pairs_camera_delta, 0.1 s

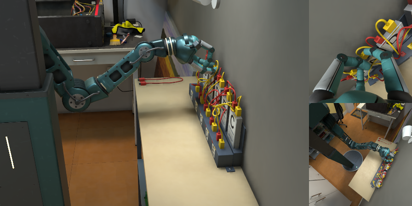R 203 -129 1276, 86 40 31, -49 79 37, 18, tips 0 16 118, 16 9 152, -14 8 150. Base. Camera 688, 0 -88 -48

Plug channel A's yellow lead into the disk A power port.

position x=+0 y=-1 z=+2 rotation rx=-5.3 ry=+0.0 rz=+0.6 grip=-15 thumb thumb_x=+1 thumb_y=+0 thumb_z=+0 index index_x=-22 index_y=-13 index_z=-13 middle middle_x=+21 middle_y=-12 middle_z=-14 | base forward=+0 left=+0 turn_left=+0.0
